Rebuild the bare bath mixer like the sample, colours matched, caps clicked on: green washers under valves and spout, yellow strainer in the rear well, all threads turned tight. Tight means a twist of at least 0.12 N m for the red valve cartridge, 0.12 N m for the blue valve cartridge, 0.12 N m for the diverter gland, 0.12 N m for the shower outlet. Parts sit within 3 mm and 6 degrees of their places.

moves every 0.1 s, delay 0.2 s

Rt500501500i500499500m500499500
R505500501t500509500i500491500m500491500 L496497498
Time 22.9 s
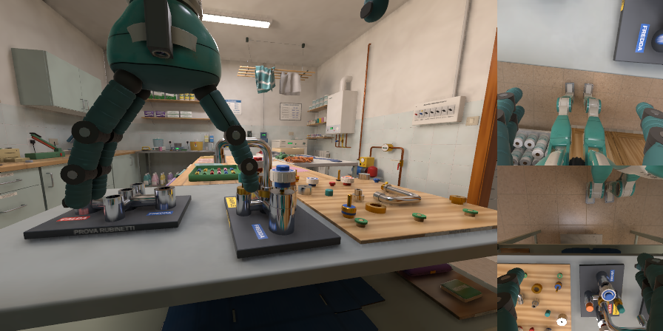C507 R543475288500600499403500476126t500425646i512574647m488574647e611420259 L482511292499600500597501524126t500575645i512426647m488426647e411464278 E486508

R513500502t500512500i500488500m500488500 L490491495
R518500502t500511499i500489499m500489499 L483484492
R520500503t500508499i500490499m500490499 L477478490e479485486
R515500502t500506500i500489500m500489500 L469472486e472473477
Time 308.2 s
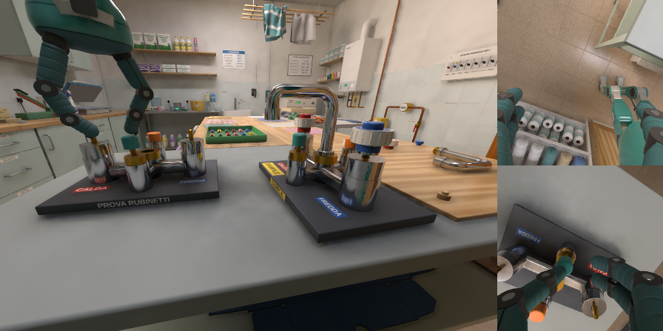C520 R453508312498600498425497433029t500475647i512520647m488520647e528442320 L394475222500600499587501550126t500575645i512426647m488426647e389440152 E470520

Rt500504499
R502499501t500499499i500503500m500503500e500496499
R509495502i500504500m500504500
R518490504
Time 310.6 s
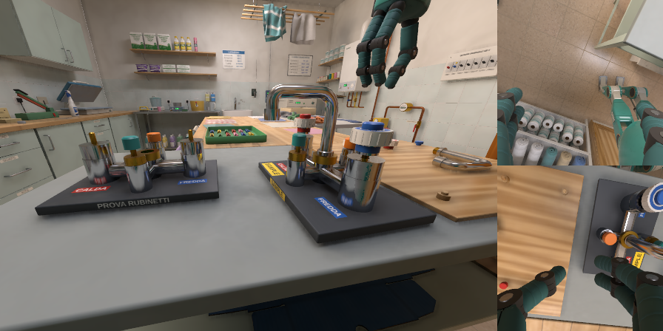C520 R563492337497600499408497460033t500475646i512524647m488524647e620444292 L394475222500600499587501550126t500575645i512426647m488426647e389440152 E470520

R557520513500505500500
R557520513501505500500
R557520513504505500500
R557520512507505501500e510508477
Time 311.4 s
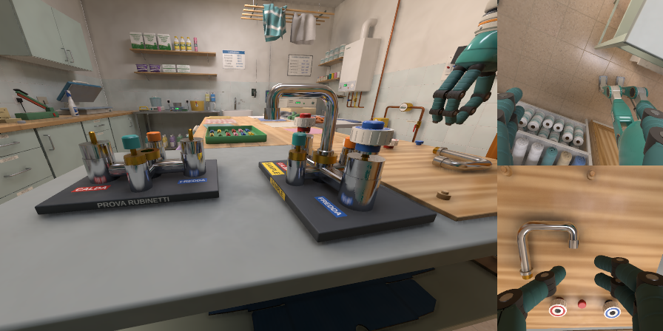C520 R611508347494600507404496474033t500475646i512524647m488524647e632451271 L394475222500600499587501550126t500575645i512426647m488426647e389440152 E470520

R542515509509504501500e503507491
R532510507508503501500e503507492
R517506503505502501500
R505502501
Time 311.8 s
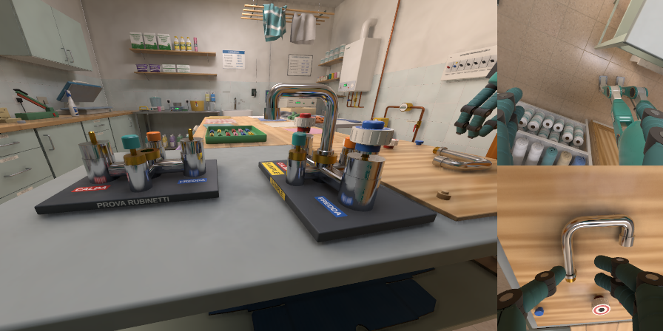C520 R634517353492597521402496481033t500475646i512524647m488524647e634454266 L394475222500600499587501550126t500575645i512426647m488426647e389440152 E470520

hold
hold
hold
hold
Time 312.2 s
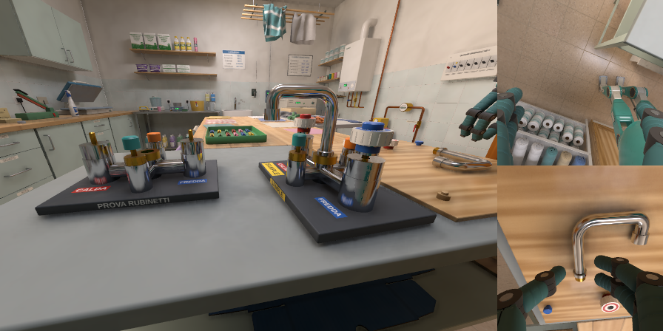C520 R637518353491597524402496482033t500475646i512524647m488524647e634455265 L394475222500600499587501550126t500575645i512426647m488426647e389440152 E470520

R500508500
R500517500499499500500
R500522500
R501522501
R500520500
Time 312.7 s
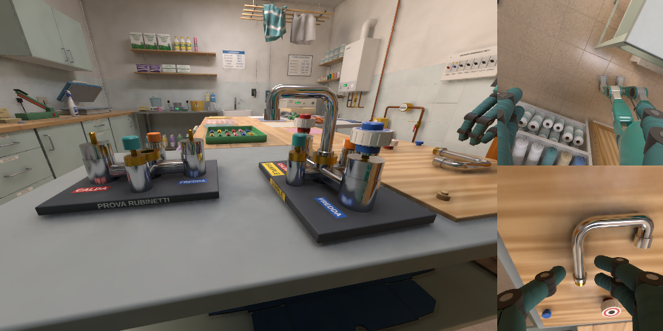C520 R637520353491597524402496482033t500475646i512524647m488524647e634456266 L394475222500600499587501550126t500575645i512426647m488426647e389440152 E470520

R500516500
R500512500
R500508500
R500504500
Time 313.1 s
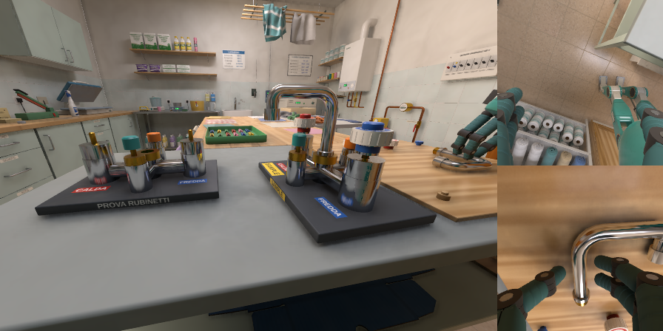C520 R637530353491597523402495481033t500475646i512524647m488524647e634456267 L394475222500600499587501550126t500575645i512426647m488426647e389440152 E470520

hold
hold
Rt500505500i500495500m500495500
Rt500506500i500494500m500494500
Rt500506500i500494500m500494500
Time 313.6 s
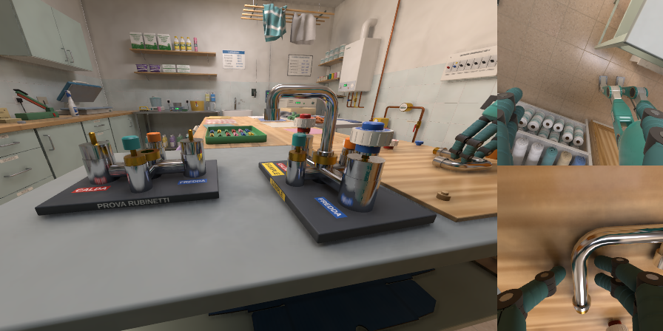C520 R637532353491597523402495481033t500475646i512524647m488524647e634456268 L394475222500600499587501550126t500575645i512426647m488426647e389440152 E470520

Rt500506500i500494500m500494500
Rt500506500i500494500m500494500
Rt500506500i500494500m500494500
Rt500502499i500498499m500498499
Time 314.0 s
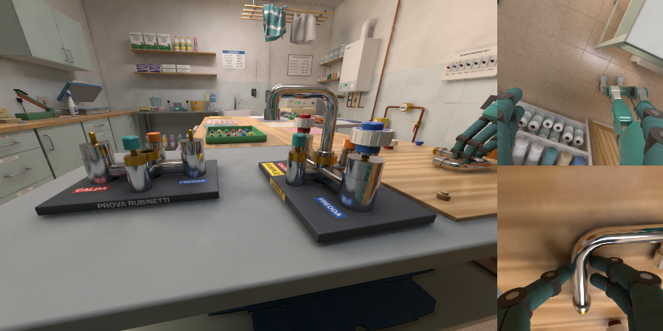C520 R637532353491597523402495481019t500482646i512518647m488518647e634456268 L394475222500600499587501550126t500575645i512426647m488426647e389440152 E470520

Rt500517492i500486494m500487494
Rt500532480i500474487m500475487
Rt500541470i500466481m500467481
R500499500i500466481
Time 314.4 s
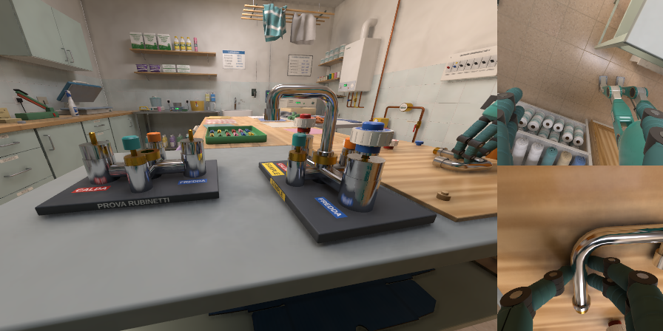C520 R637532353491597523402495482013t500485645i512515647m488514646e634456268 L394475222500600499587501550126t500575645i512426647m488426647e389440152 E470520

R500494500t500539472
R500488500
R500477500t500538473
R499466500
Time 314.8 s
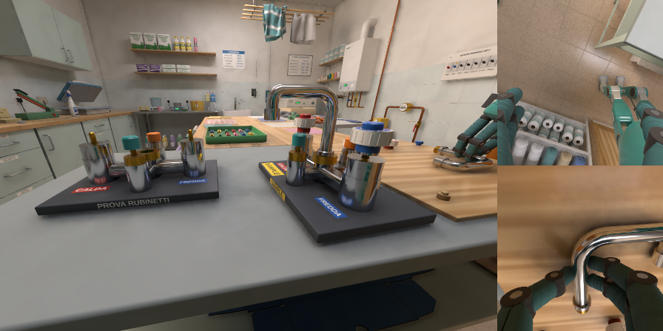C520 R637531353491597523402495481011t500487644i512515647m488514646e634456268 L394475222500600499587501550126t500575645i512426647m488426647e389440152 E470520

R495454499e501495494
R492450499t500537474i500465480m500466481e500495494
R491466498503500502500e502501492
R491485497506499504500e503505487
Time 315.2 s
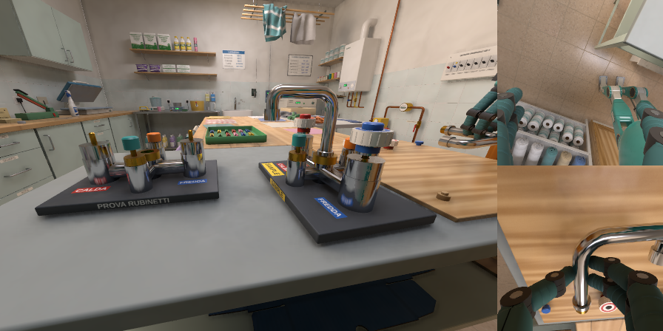C520 R636515353491597523402496481011t500487644i512516647m488515646e634454265 L394475222500600499587501550126t500575645i512426647m488426647e389440152 E470520

R491493498507499506500e503505485
R491495498507500506500e503508485
R490494498508500506500
R490495498508500506500
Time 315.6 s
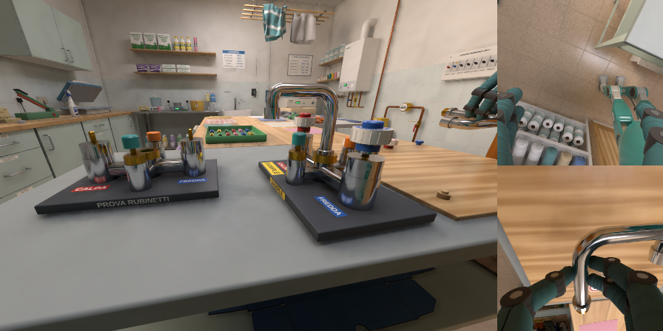C520 R632507352486594531402492480011t500487644i512516647m488515646e635454260 L394475222500600499587501550126t500575645i512426647m488426647e388440152 E470520

R491495498508500505500
R491495498507499505500e501495485
R490495498507499506500e498477486
R490495497507499506500e493461487
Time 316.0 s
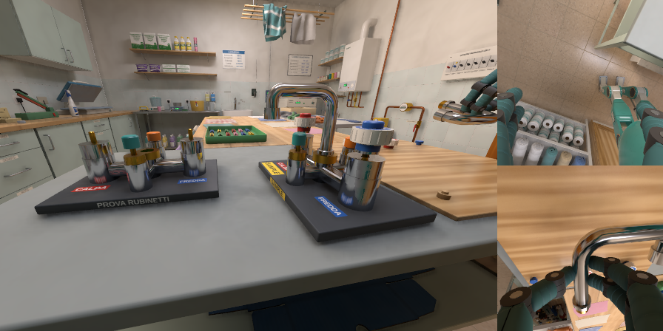C520 R627505352479588542403487479011t500487644i512516647m488515646e636458253 L394475222500600499587501550126t500575645i512426647m488426647e389440152 E470520

R481494496505500509500e491462493
R462492495499501515500t500537475i500464479m500466480
R446493494493501520500
R441494493489500522500
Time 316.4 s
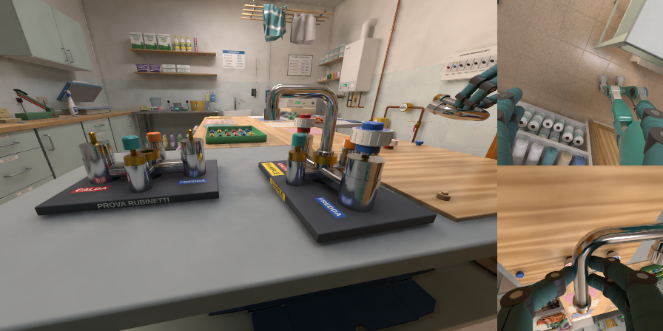C520 R620503351468581549405477477011t500487644i512516647m488515646e634445248 L394475222500600499587501550126t500575645i512426647m488426647e389440152 E470520

R441493493487499522500e501506514
R440492493486498521500e501507518
R440492494484498520500e499504523
R440493494481497519500e497502529
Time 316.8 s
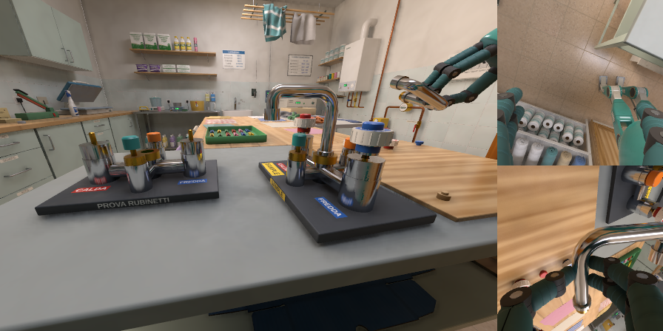C520 R593500347443574536418445484011t500487644i512516647m488515646e634444252 L394475222500600499587501550126t500575645i512426647m488426647e389440152 E470520

R440493494479497517500e495502533
R440493494478496514500e493501537
R440493493477495512500e489500541
R440493494476496510500e485500544
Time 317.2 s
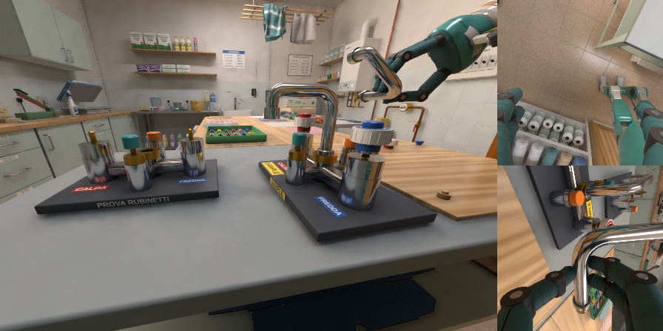C520 R566496344424564513436423501011t500487644i512516647m488515646e632445264 L394475222500600499587501550126t500575645i512426647m488426647e389440152 E470520

R440494494475496508500
R439492494476495505500
R439493494476495503500
R439493494475496501500
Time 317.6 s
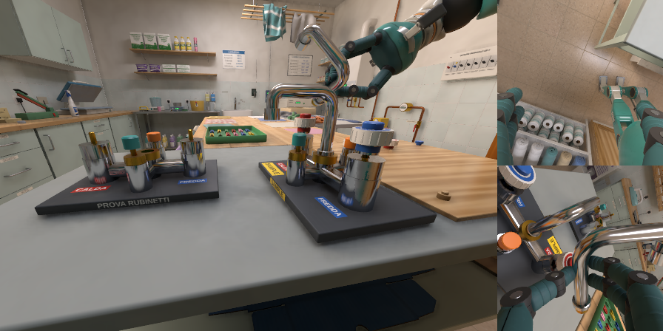C520 R543493341417554489445420524011t500487644i512516647m488515646e626446283 L394475222500600499587501550126t500575645i512426647m488426647e389440152 E470520

R439493494476497499500
R439492493477497498500e461503540
R439492493477498498500e458503537
R439493493477499497500t500536476i500464478e456504533
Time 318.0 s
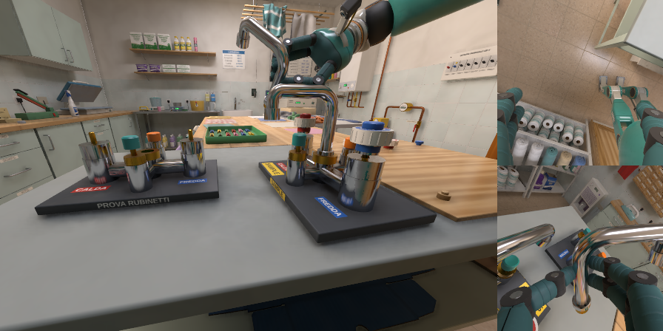C520 R516490338418545465443433548011t500487644i512516647m488515646e612447303 L394475222500600499587501550126t500575645i512426647m488426647e389440152 E470520

R440494492478500497500e455505529
R440493492478501497500
R440493493478502497500
R439494493478502497500
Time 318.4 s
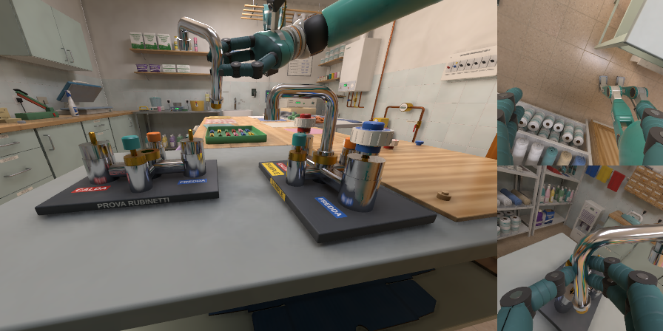C520 R486487334421532448439460568011t500487644i512516647m488515646e592449318 L394475222500600499587501550126t500575645i512426647m488426647e389440152 E470520

R445503493480502495500
R457518494482503491500
R473529497487503490500
R488530499494501495500
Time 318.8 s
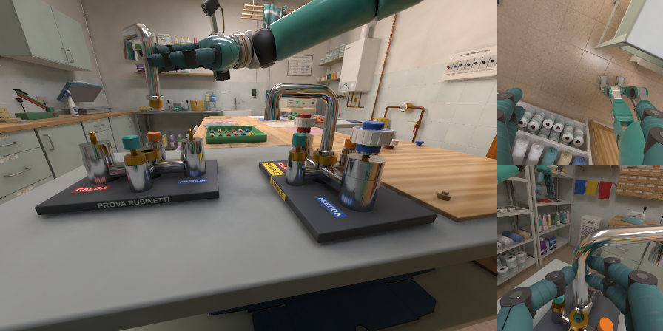C520 R461487330422520441438488578011t500487644i512516647m488515646e571454327 L394475222500600499587501550126t500575645i512426647m488426647e389440152 E470520

R498522500
R501511500
hold
hold
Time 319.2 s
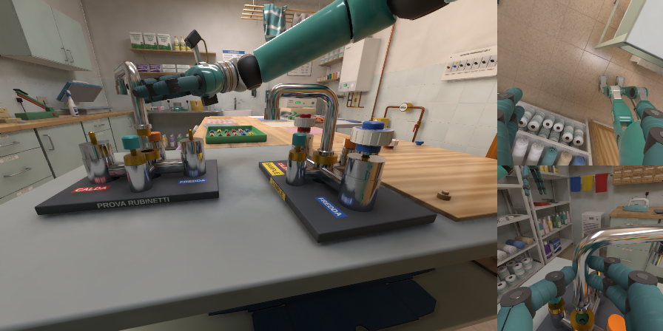C520 R456498330422521440439500579011t500487644i512516647m488515646e562460329 L394475222500600499587501550126t500575645i512426647m488426647e389440152 E470520

R500505499502501500500
R500510498504501501500
R501512498
R500512499
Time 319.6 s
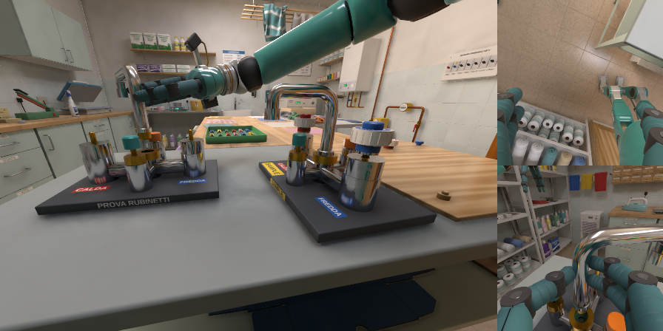C520 R456500329422522442440498580011t500487644i512516647m488515646e562460329 L394475222500600499587501550126t500575645i512426647m488426647e389440152 E470520

R500510500
R500507500
R500506500t500536477i500463477m500465479
R500507500
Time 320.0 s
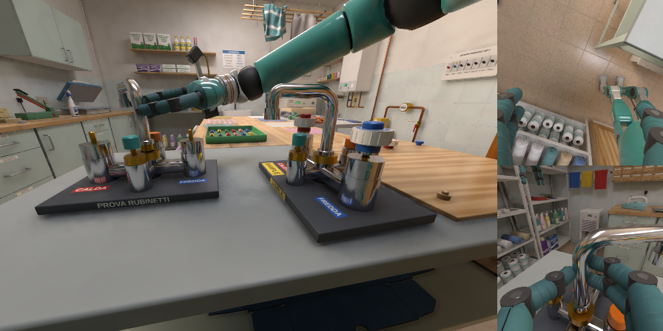C520 R456504329422522442440497580011t500487644i512516647m488515646e562463329 L394475222500600499587501550126t500575645i512426647m488426647e389440152 E470520

R500506500
R500504500
hold
hold
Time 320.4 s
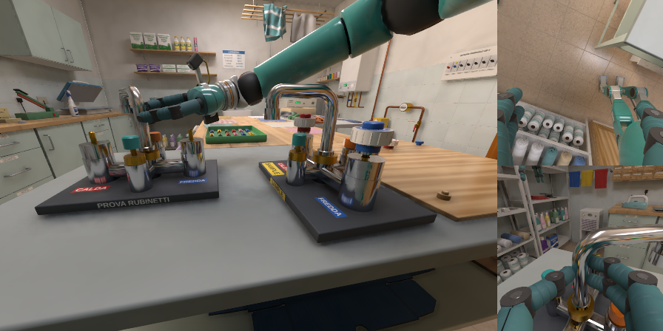C520 R456507329422522442440497580011t500487644i512516647m488514646e562465329 L394475222500600499587501550126t500575645i512426647m488426647e389440152 E470520

Rt500520491i500480491m500481492
Rt500499500i500499500m500499500
Rt500499500i500501500m500501500
Rt500498500i500502500m500503500
Rt500498499i500503499m500504499
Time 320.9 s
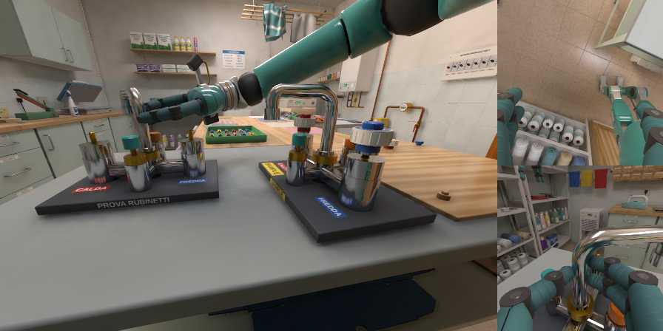C520 R456507329422522442440497580015t500484645i512517647m488515647e562465329 L394475222500600499587501550126t500575645i512426647m488426647e389440152 E470520

Rt500493500i500507499m500508500
Rt500493500m500507500
Rt500494501i500505499
Rm500502500
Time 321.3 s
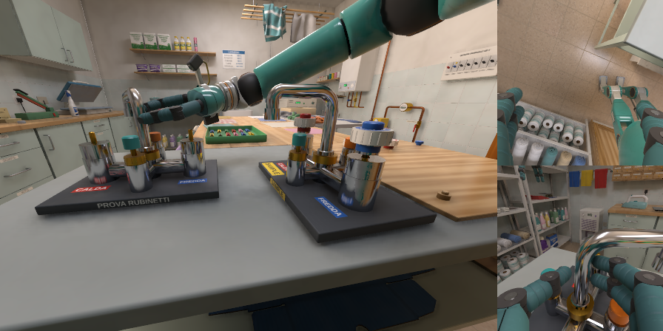C520 R456507329422522442440496580026t500480645i512523647m488521647e562465329 L394475222500600499587501550126t500575645i512426647m488426647e389440152 E470520

Ri500499500
R501500501
R503500502t500499500
R505499504i500498500
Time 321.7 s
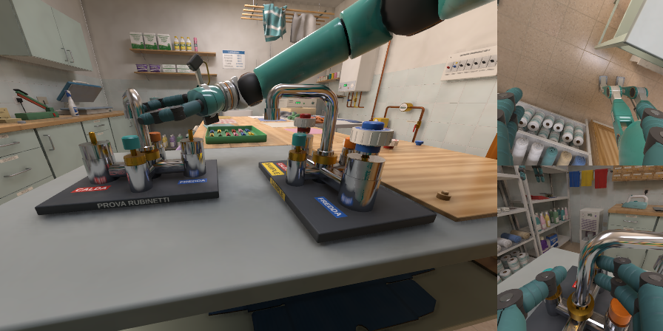C520 R456507329422522442440496580032t500476645i512526646m488524647e562465329 L394475222500600499587501550126t500575645i512426647m488426647e389440152 E470520

R508498506
R510496507i500499500
R512493509
R512489509505498501500
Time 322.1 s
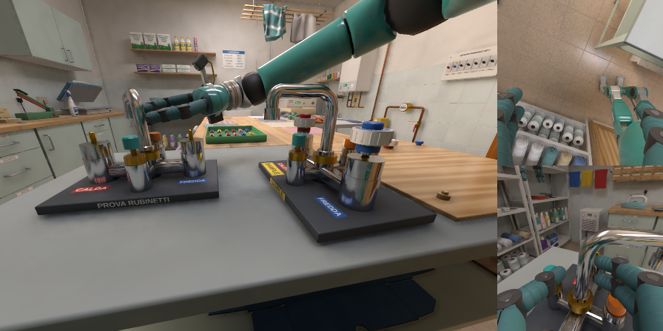C520 R459507331422522442440496580032t500475645i512524647m488524647e563465329 L394475222500600499587501550126t500575645i512426647m488426647e389440152 E470520

R510486507514495503500
R507482506524488504500e495478498
R503479504532480504500
R498478501537474502500
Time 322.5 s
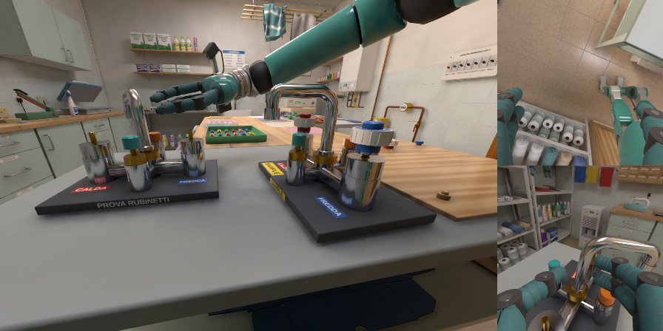C520 R463503334423526442437487577032t500475645i512524647m488524647e566461329 L394475222500600499587501550126t500575645i512426647m488426647e389440152 E470520

R496480499537471500500
R494479498536471497500
R491481496535472495500
R487483494533472493500
